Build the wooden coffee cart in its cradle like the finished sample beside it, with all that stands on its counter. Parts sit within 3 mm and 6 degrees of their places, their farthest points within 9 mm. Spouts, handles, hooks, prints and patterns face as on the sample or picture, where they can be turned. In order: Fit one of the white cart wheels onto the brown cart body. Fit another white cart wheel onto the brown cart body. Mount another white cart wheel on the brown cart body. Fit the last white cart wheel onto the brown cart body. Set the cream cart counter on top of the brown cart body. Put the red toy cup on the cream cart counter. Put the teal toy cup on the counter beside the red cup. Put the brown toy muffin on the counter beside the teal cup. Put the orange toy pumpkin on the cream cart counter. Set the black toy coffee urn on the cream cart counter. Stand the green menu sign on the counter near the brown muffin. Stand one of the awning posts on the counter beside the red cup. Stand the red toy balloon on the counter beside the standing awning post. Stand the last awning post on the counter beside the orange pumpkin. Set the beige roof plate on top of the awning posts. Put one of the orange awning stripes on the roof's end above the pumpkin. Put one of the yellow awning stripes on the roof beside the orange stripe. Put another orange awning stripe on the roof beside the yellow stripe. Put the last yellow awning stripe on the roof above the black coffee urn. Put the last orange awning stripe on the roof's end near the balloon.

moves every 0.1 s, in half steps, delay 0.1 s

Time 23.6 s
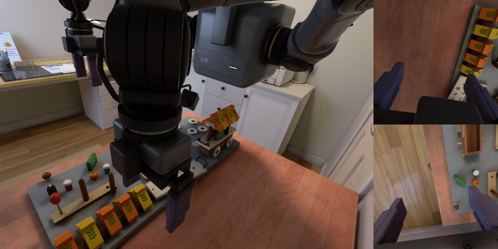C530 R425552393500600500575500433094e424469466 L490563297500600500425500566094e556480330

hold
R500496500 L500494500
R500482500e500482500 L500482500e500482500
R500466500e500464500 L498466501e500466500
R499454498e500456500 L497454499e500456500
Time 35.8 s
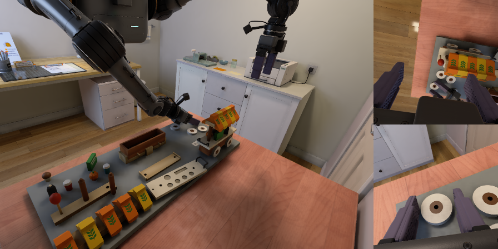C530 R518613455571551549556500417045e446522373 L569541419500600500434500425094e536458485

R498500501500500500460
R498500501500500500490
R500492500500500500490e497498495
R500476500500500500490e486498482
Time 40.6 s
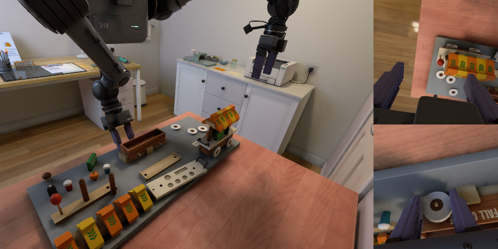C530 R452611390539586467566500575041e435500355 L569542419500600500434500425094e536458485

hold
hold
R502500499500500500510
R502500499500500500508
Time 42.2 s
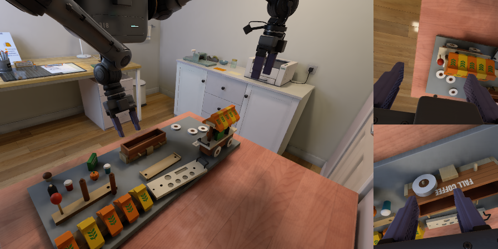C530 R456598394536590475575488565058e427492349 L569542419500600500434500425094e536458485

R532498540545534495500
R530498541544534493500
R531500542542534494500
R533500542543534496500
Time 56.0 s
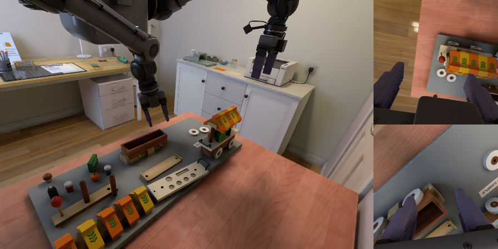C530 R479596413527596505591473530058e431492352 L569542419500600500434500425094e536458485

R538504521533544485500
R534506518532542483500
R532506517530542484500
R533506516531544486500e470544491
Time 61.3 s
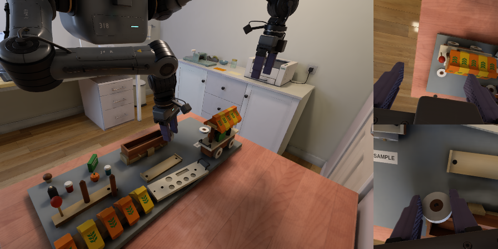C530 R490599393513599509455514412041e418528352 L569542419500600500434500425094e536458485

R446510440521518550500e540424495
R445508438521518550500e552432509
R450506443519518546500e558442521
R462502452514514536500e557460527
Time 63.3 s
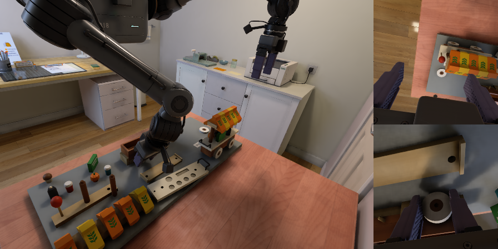C530 R470612374464586535431500428041e435507356 L569541419500600500434500425094e536458485

R481502516
R489500510
hold
hold
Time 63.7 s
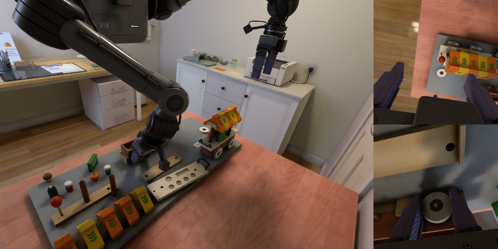C530 R467612376463586535431500428041e433507354 L569542419500600500434500425094e536458485

R499500503
hold
hold
R499500503500500500510
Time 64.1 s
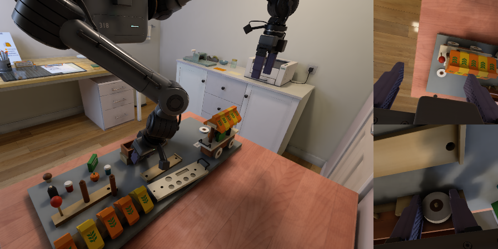C530 R467612376463586535431500428041e432507354 L569541419500600500434500425094e536458485

R499500503500500500508
hold
hold
hold
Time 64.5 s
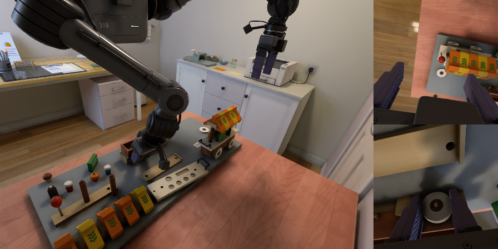C530 R467611376463586535431500428044e432507354 L569541419500600500434500425094e536458485

hold
hold
R501488502
R502470504e496474493
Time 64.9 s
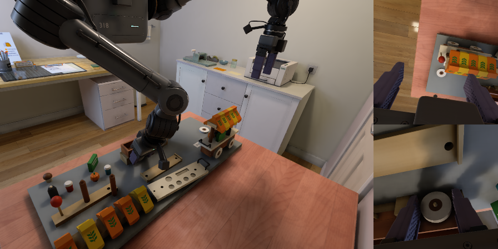C530 R467611376463586535431500428049e432507354 L569542419500600500434500425094e536458485

R504450507e495454491
R508434512499498498509e493446490
R523444522494494485500e480456483
R541470540488486468500e473470483
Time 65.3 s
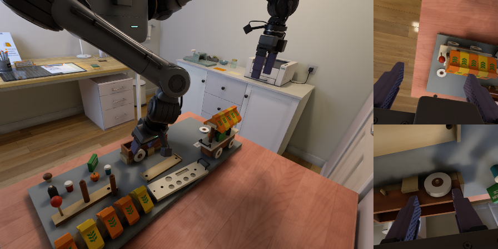C530 R468600378465587534432501427049e431499352 L569542419500600500434500425094e536458485

R554488551482482457500e478480484
R560494559481482454500e488488490
R563496560482482453500e496494497
R565498561483480455500e509500504
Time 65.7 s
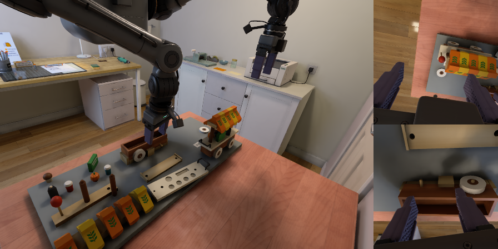C530 R480597390491598519444511418058e427494349 L569541419500600500434500425094e536458485

R564498562483480455500e516502510
R562498563483482455500
R564500562482482453500
R564508562482482453500
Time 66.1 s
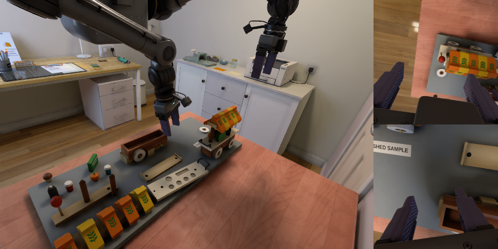C530 R494596403524597507462516409058e430494351 L569541419500600500434500425094e536458485

R562512563481480456500
R562514563481480456500e536534531
R563516564482480453500e535536533
R563516564482480453500e535540538
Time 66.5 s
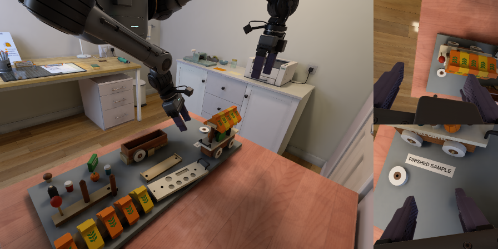C530 R508599418555584502481514403058e437501357 L569542419500600500434500425094e536458485

R563514564481482454500e548528549
R560512563481482454500e559518566
R550510553484484461500e547524561
R536508540489488470500e532526549
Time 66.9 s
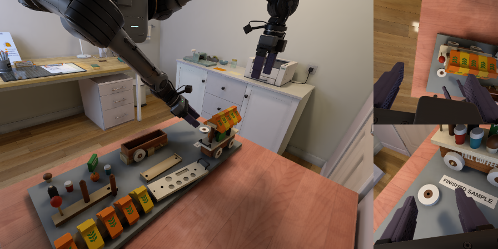C530 R520601432579561501498504400058e448507368 L569542419500600500434500425094e536458485

R523506522493492481500e519518533
hold
hold
hold
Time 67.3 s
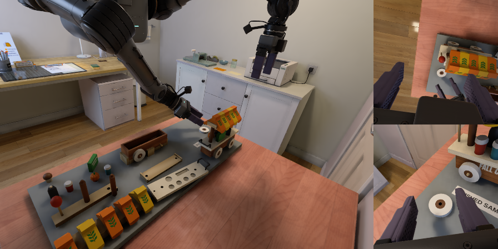C530 R524602436586552502503500400058e452511375 L569542419500600500434500425094e536458485

R512512498e496520500
R523526497e488540499
R526536498e487552505
R526538498499500498500e487552509
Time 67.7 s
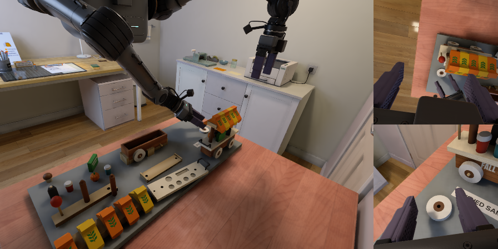C530 R527606436586552502503500400058e451515375 L569542419500600500434500425094e536458485

R517534498e488544508
R506528499500500500460e492530506
R502514499500500500460e495516503
R500504500500500500460e498504501
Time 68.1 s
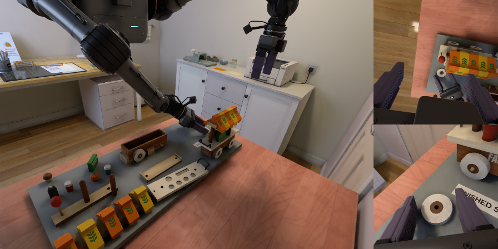C530 R531613436586551502503500400052e448525377 L569542419500600500434500425094e536458485

R498500501500500500460
R500500500500500500490
R500500500500500500490
R500498500500500500490
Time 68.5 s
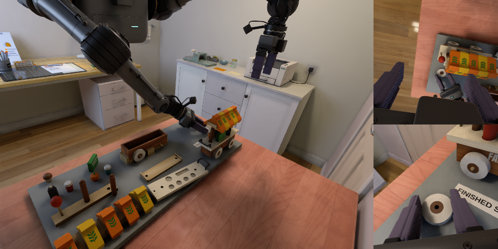C530 R531613436586551502503500400043e448525377 L569542419500600500434500425094e536458485

R499484498e488500486
R498468496501500502500e479502473
R489464488505504509500e471496461
R483464480507508517500
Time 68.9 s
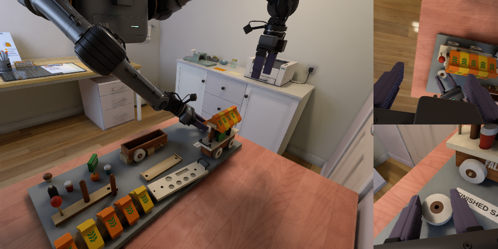C530 R530609435585552502502500400043e446525374 L569542419500600500434500425094e536458485

R474474468513512529500
R464484458516516539500
R457490448519518544500e461508468
R454490445519520549500e481496481
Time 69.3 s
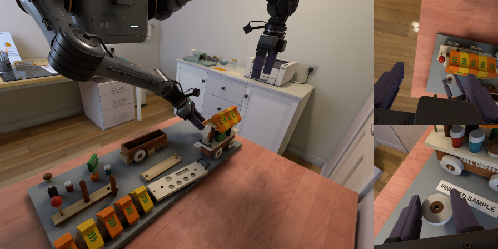C530 R523603428571571500491509401043e436527364 L569542419500600500434500425094e536458485

R452490442520520551500e493492490
R448490444520522552500e502486495
R446488444520522552500e512474498
R448486448520520552500e519460497
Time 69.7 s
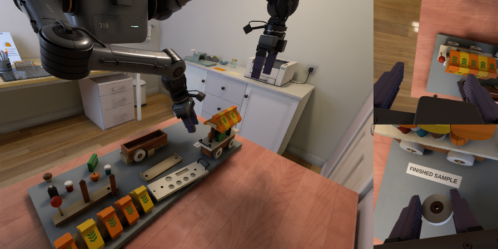C530 R513601415540591504471517406043e433525360 L569542419500600500434500425094e536458485

R449490450520520551500e521442493
R449492450520520551500e525432496
R449498450520520551500e529434503
R449506450520520551500e533444512
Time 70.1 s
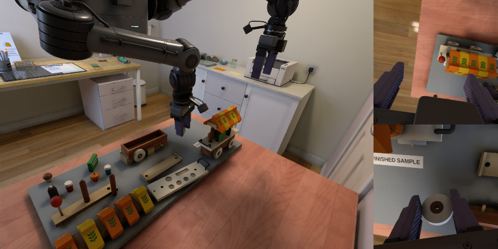C530 R502598404505599515451515414043e436514359 L569542419500600500434500425094e536458485

R449512450520520551500e537456524
R452514451520520551500e545470540
R460512458518518543500e543486543
R471508470514514531500e536496540
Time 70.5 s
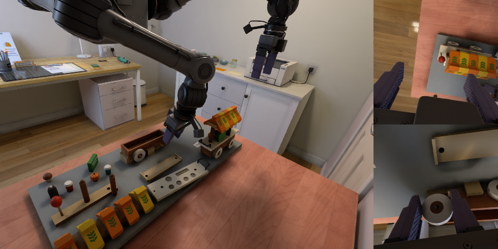C530 R491601392472591530434504425043e444504364 L569541419500600500434500425094e536458485

R482502482507508519500e524498528
hold
hold
hold
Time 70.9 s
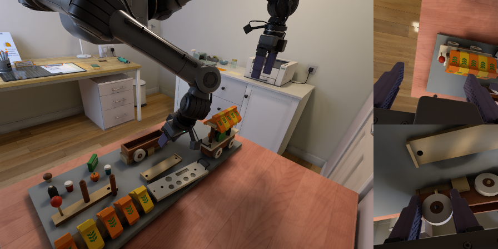C530 R488602389463586536430500429043e449503369 L569541419500600500434500425094e536458485

hold
R501520502
R499540503499498498500e508512512
R497546504
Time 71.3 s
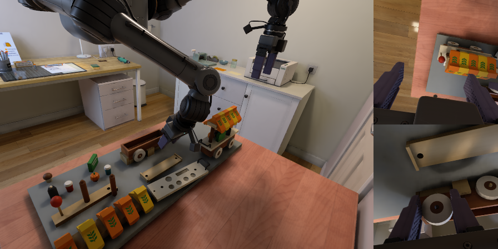C530 R488605389463586536430500428043e450505370 L569541419500600500434500425094e536458485

R500540500499498498500
R497528504
R495514507
R490504507
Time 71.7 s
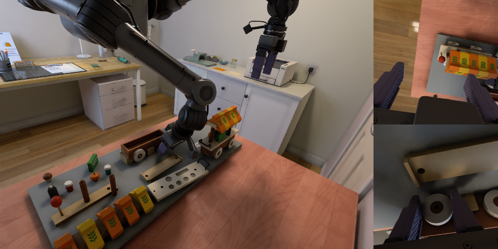C530 R487612390463586535431500427043e451508373 L569542419500600500434500425094e536458485

R490500507
R491500509
R491500509
R493500508
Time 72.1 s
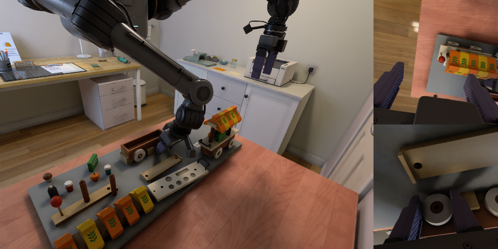C530 R485612392464586535431500427043e449509371 L569542419500600500434500425094e536458485

hold
hold
hold
hold
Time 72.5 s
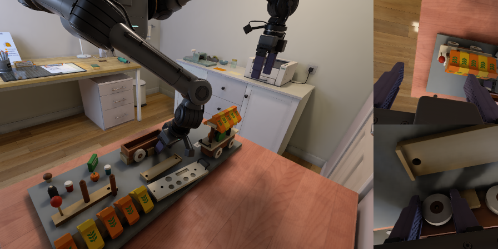C530 R485612393464586535431500427043e448508370 L569542419500600500434500425094e536458485

R500500500500500500510
R500500500500500500507
hold
hold
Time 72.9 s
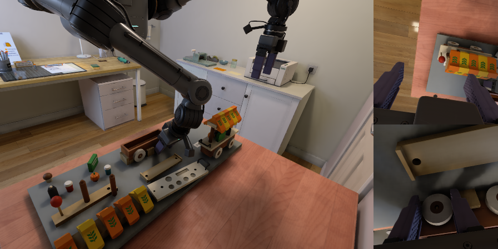C530 R485612393464586535431501427051e448508370 L569542419500600500434500425094e536458485

hold
R502500490498500501500
R509498486
R511496486
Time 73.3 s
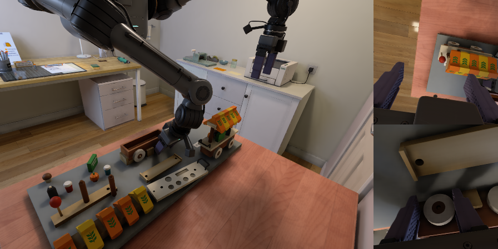C530 R485612392463586535431500428050e449509370 L569542419500600500434500425094e536458485

hold
R500500500
R499502498500500500477
R500500500
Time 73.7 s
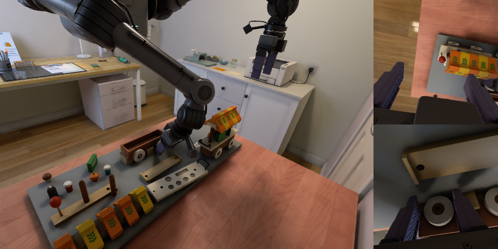C530 R486612391463586535431500428050e450508372 L569542419500600500434500425094e536458485

hold
R500500500
hold
hold
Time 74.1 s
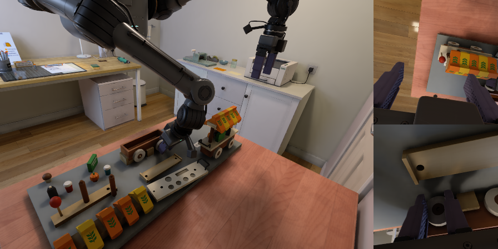C530 R486612391464586535431500428027e450508372 L569542419500600500434500425094e536458485

hold
R497500504
R494500505
R491500509
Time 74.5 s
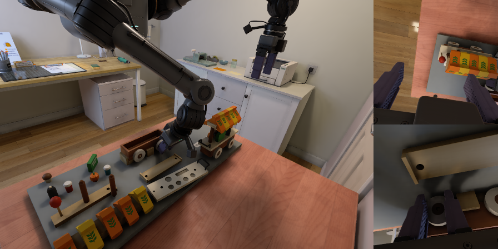C530 R486612391463586535431500428027e450508371 L569542419500600500434500425094e536458485

R491500509
R494500505
hold
R497500504
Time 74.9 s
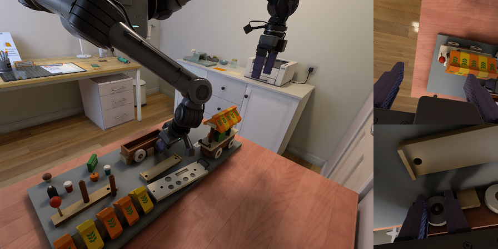C530 R485612392464587535431500428027e448508369 L569541419500600500434500425094e536458485

hold
hold
hold
hold
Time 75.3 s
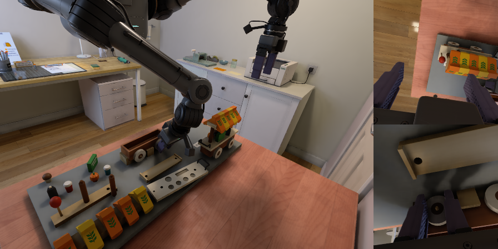C530 R485612392464587535431500428027e448508369 L569541419500600500434500425094e536458485

hold
hold
hold
R503502496
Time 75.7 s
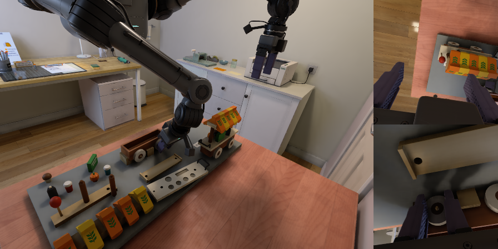C530 R485612392464587535431500428027e448508369 L569541419500600500434500425094e536458485

R509498491
R510480493
R505462493499498498540
R505456484499486494540
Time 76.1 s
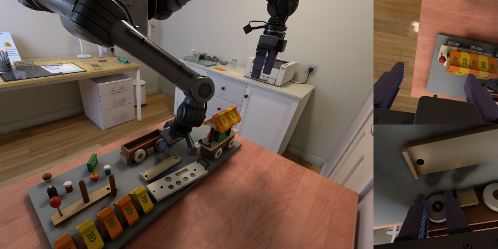C530 R486609391464586535431500427027e449507370 L569542419500600500434500425094e536458485

R509460473499474489540
R514474466499462485540
R517488459500452482535
R516494458499448480500
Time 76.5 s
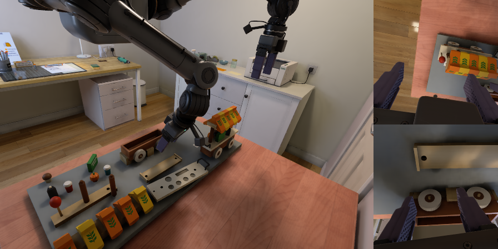C530 R489602385465590526450505414067e449499369 L569542419500600500434500425094e536458485

R518496457498448479500
R519496454500448478500e493480490
R521498453501450479500e489492488
R522498455499450480500e487496484
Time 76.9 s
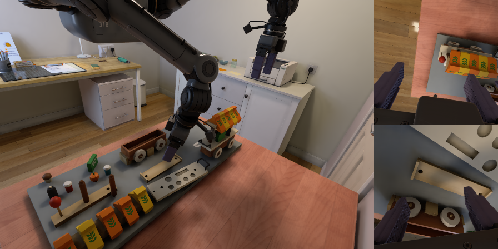C530 R493601375472595513489510401082e449493369 L569541419500600500434500425094e536458485

R519498459498448479500e479494477
R521494458498448479500e477492474
R522496455498450479500e474498471
R521498458500450478500e469496471
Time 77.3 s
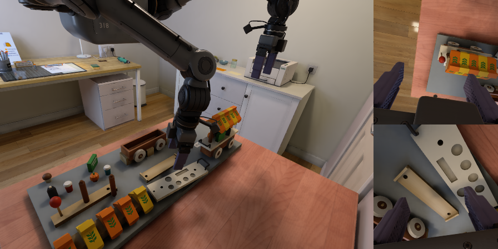C530 R498600365485599503529508405082e445492364 L569541419500600500434500425094e536458485

R519498459499450480500e475490473
R518496466498458483500e477494478
R515496477500470487500e478502480
R507498487501484493500e486504487
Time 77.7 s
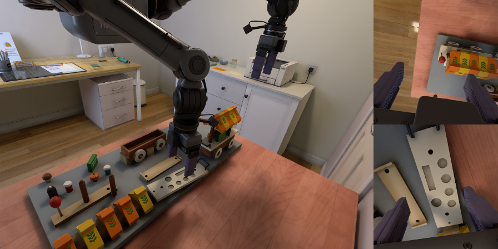C530 R502600357498600500560501420082e440491359 L569542419500600500434500425094e536458485

Re495502496
hold
R500500500
R500502500
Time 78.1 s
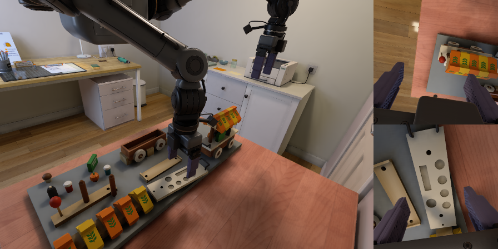C530 R503599356500600500563500423082e438492357 L569542419500600500434500425094e536458485

R500520500
R498538501
R497552499
R499558498
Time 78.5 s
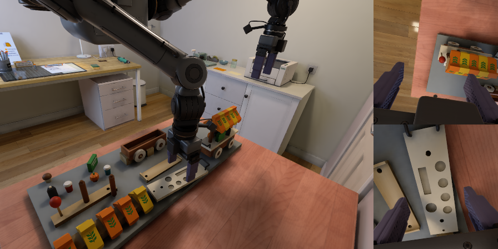C530 R502605357500600500563500423082e439494358 L569542419500600500434500425094e536458485

R500550500
R501536502500500500460
R499520498500500500460e499522503
R499508498500500500460
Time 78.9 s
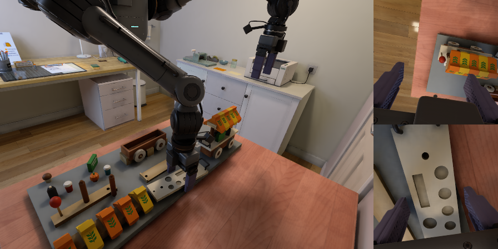C530 R502615356500600500563501422082e441502360 L569542419500600500434500425094e536458485

R500500500500502500460
R500500500500500500460
R500500500500500500490
R500496500500500500490
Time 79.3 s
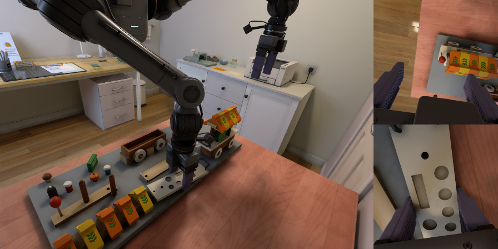C530 R502615356500600500563500422059e441504360 L569542419500600500434500425094e536458485

R500480500500500500490
R498460501500502500500
R494450505500512500500
R490450512500526500500
